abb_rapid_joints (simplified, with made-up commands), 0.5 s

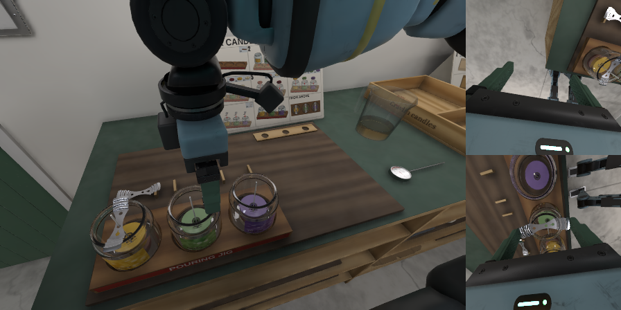R joints 153 20 -100 106 120 -84 172, 416 -38 173, 0 1 -100, -100 1 0, 95. L joints 139 63 -79 119 -69 110 -120, 403 303 193, 0 1 -100, -1 -100 -1, 108. Torso joints 357. Base. Head -16 42. Camera 211 -24 404, 71 -20 -68, -28 -96 0
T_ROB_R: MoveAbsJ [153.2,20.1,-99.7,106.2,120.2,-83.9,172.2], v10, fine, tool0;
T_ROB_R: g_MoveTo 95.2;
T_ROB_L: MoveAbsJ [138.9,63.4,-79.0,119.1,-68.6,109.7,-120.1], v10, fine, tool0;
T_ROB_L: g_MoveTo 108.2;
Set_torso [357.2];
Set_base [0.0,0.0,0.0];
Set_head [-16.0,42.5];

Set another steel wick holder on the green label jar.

T_ROB_R: MoveAbsJ [155.1,14.9,-101.9,102.6,122.5,-81.4,172.0], v60, fine, tool0;
T_ROB_R: g_MoveTo 84.2;
Set_base [0.0,-0.2,0.0];
Set_head [-15.8,42.4];
